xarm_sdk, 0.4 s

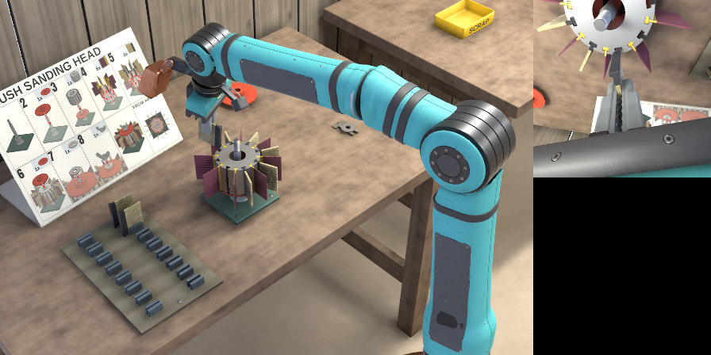R 682 146 990, 22 -4 -98, -45 88 -14, 3. Camera -522 830 2025, 62 -43 -65, -59 -81 -3
arm.set_servo_cartesian([682.3, 145.9, 989.8, -172.0, 10.0, -151.6])
arm.set_gripper_position(27)

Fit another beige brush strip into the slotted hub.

arm.set_servo_cartesian([686.2, 144.6, 976.2, -177.5, 3.5, -152.2])
arm.set_gripper_position(4)
